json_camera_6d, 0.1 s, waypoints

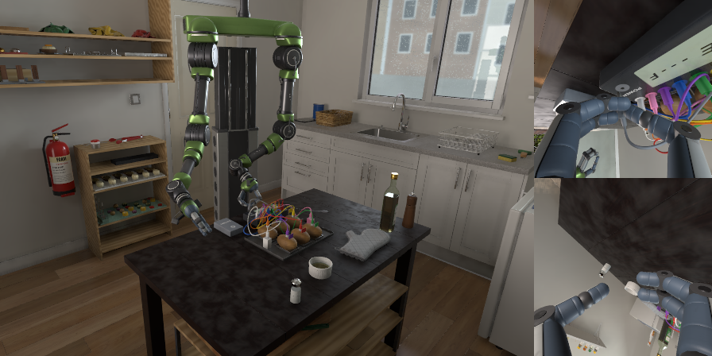R -224 210 1350, 62 77 -16, -6 25 97, 34, tips 0 -26 130, 12 25 131, -12 25 131. L -86 148 1804, 4 94 -34, 99 -8 -11, 0, tips 0 9 130, 12 0 127, -12 -12 131. Base. Camera 1549, 2 -95 -32
{"right": {"position": [-0.224, 0.210, 1.350], "rotation": [-0.785, 0.586, -0.203, -0.061, 0.252, 0.966], "gripper": 0.034, "thumb": [0.000, -0.026, 0.130], "index": [0.012, 0.025, 0.131], "middle": [-0.012, 0.025, 0.131]}, "left": {"position": [-0.086, 0.148, 1.804], "rotation": [0.132, 0.333, 0.933, 0.990, -0.084, -0.111], "gripper": 0.000, "thumb": [0.000, 0.009, 0.130], "index": [0.012, 0.000, 0.127], "middle": [-0.012, -0.012, 0.131]}, "base": [0.000, 0.000, 0.000]}

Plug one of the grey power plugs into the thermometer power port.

{"right": {"position": [-0.224, 0.209, 1.350], "rotation": [-0.782, 0.589, -0.206, -0.067, 0.249, 0.966], "gripper": 0.034, "thumb": [0.000, -0.025, 0.129], "index": [0.012, 0.025, 0.131], "middle": [-0.012, 0.025, 0.131]}, "left": {"position": [-0.086, 0.151, 1.807], "rotation": [0.123, 0.341, 0.932, 0.992, -0.073, -0.104], "gripper": 0.000, "thumb": [0.000, 0.003, 0.128], "index": [0.012, 0.000, 0.126], "middle": [-0.012, 0.003, 0.121]}, "base": [0.000, 0.001, 0.000]}
